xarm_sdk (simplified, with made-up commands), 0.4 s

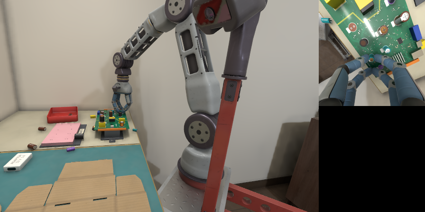R 777 -94 858, -1 1 -100, 97 23 0, 8, tips 18 -12 147, 18 12 147, -18 6 146, -18 -6 146. Base. Camera 224 591 1129, 43 -87 -26, -88 -46 8
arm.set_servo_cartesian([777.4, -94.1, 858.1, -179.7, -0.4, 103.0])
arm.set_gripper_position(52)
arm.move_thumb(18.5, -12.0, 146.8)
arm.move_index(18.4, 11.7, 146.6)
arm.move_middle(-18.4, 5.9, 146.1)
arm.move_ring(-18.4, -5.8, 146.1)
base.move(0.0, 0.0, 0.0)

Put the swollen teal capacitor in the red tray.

arm.set_servo_cartesian([777.3, -94.0, 869.0, -179.7, -0.4, 103.0])
arm.set_gripper_position(0)
arm.move_thumb(18.4, -1.2, 143.0)
arm.move_index(18.4, -2.4, 140.7)
arm.move_middle(-18.4, -4.3, 140.9)
arm.move_ring(-18.4, 4.4, 140.9)
